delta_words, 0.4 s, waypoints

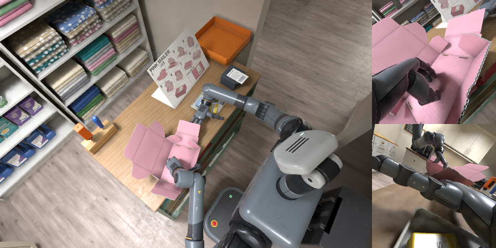R 27 1142 591, -9 91 -41, -56 -38 -74, 96, tips 124 1 32, 33 143 96, 6 154 101, -22 144 97. L -105 1092 328, 7 99 10, 65 3 -76, 34, tips 16 -25 122, 26 -77 124, 6 -75 123, -15 -77 121. Base. Camera 1970, -5 88 47, 100 6 0

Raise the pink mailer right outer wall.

R left 21 up 5 near 25 tipaway 1 ccw 5 tipleft 6t500499499i500500500m500502496r500500500 L right 2 down 10 near 1 tipaway 0 open 10t500509502i500500500m500497501r499499500 B500500500
